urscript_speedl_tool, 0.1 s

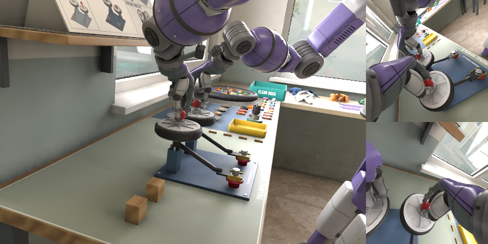R 60 180 860, -1 100 0, -68 0 73, 19, tips 14 29 124, 24 62 125, 6 63 125, -10 42 57. L 10 181 717, -1 100 0, -35 -1 -94, 18, tips 16 -31 124, 25 -64 125, 6 -64 125, -10 -42 56. Base. Camera 349, 3 27 96, 99 -10 0

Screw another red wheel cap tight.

speedl(in_tool([0.002, -0.003, -0.005, -0.03, 0.01, 0.32]), a=5) # right
rq_move(245) # right
set_thumb([0.001, 0.009, -0.010]) # right
set_index([0.000, 0.000, 0.000]) # right
set_middle([0.000, 0.000, 0.000]) # right
set_ring([0.000, 0.000, 0.000]) # right
speedl(in_tool([0.001, -0.006, -0.005, 0.03, 0.02, 0.33]), a=5) # left
rq_move(247) # left
set_thumb([0.000, 0.000, 0.000]) # left
set_index([0.000, 0.000, 0.000]) # left
set_middle([0.000, 0.000, 0.000]) # left
set_ring([0.000, 0.000, 0.000]) # left
set_base([0.000, 0.000, 0.00])
